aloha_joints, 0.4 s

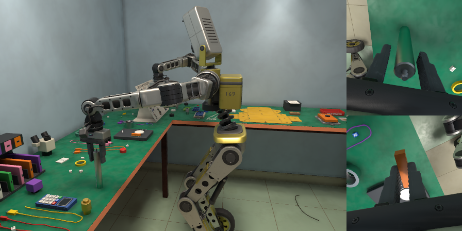R joints 120 57 -117 116 104 -82 -20, 389 -238 198, 0 0 -100, -96 26 0, 13. L joints 103 74 -113 72 97 -81 -103, 433 538 122, 0 0 -100, 98 -18 0, 41. Torso joints 358. Base. Camera -48 1373 540, 20 -94 -26, -98 -20 -1
[1.794, 1.289, -1.981, 1.259, 1.690, -1.406, -1.801, 0.37, 2.097, 0.987, -2.048, 2.033, 1.814, -1.423, -0.344, 0.12, 0.358, 0.000, 0.000, 0.000]

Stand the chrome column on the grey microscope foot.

[1.790, 1.288, -1.981, 1.259, 1.690, -1.401, -1.800, 0.01, 2.097, 0.988, -2.048, 2.033, 1.814, -1.423, -0.344, 0.00, 0.358, 0.000, 0.000, 0.000]
